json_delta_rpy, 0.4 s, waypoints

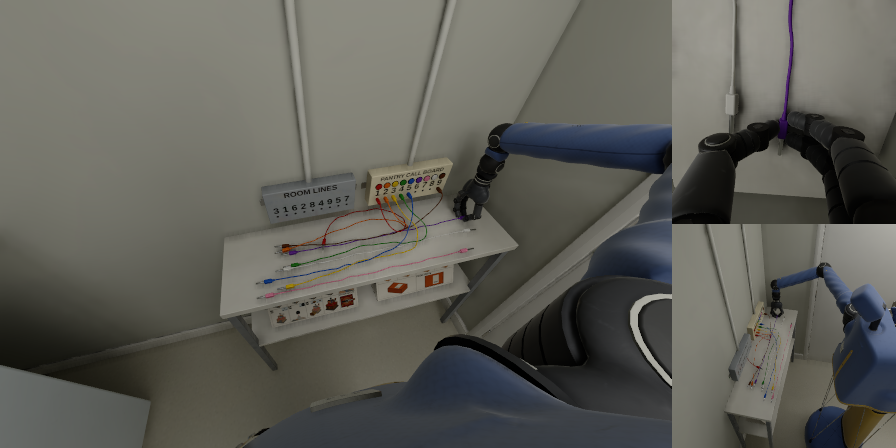R 607 -822 22, -1 1 -100, 99 -11 -1, 8, tips 0 -17 176, 15 13 178, -15 13 178. Base. Head -22 48. Camera 127 -39 792, 62 -25 -75, -37 -93 0

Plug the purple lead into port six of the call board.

{"arm": {"position": {"x": -2.9, "y": 1.8, "z": 22.0}, "rotation": {"roll": 0.0, "pitch": -0.3, "yaw": 0.0}, "grip": 0.00, "thumb": {"thumb_x": 0.0, "thumb_y": 17.0, "thumb_z": -7.4}, "index": {"index_x": 0.0, "index_y": -13.1, "index_z": -5.1}, "middle": {"middle_x": 0.0, "middle_y": -12.2, "middle_z": -5.2}}}
